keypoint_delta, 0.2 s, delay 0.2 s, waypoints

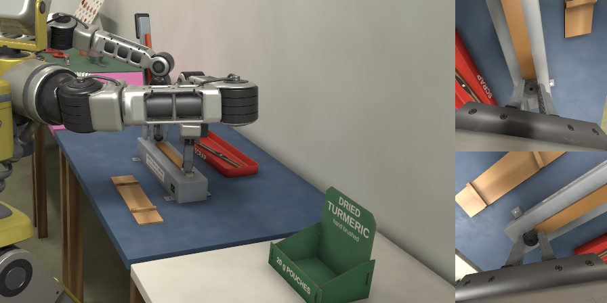R -60 552 1385, 0 100 0, -11 0 99, 27. L -156 553 1588, 0 100 0, -100 0 -1, 27. Base. Camera 640, 3 35 94, 100 -8 0

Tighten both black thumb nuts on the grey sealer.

R500500500495501493504501507 L500500500493499505507499495 B500500500
